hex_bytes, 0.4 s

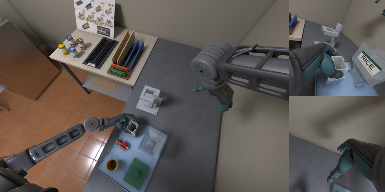R 255 432 212, -5 98 18, 87 13 -47, 96, tips 15 -12 123, 21 106 124, 4 106 125, -13 107 122. L -73 712 157, 72 57 -40, -49 0 -87, 51, tips 15 -14 125, 24 -80 125, 6 -80 125, -10 -40 64. Base. Head 22 63. Camera 804, 0 89 45, 100 0 0

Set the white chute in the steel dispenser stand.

8008008008008008000008008008008008008008008008008008008008498007CF800800800A1B8087B37EB7FB84D7F48058507F08007FF7CE800800800800800
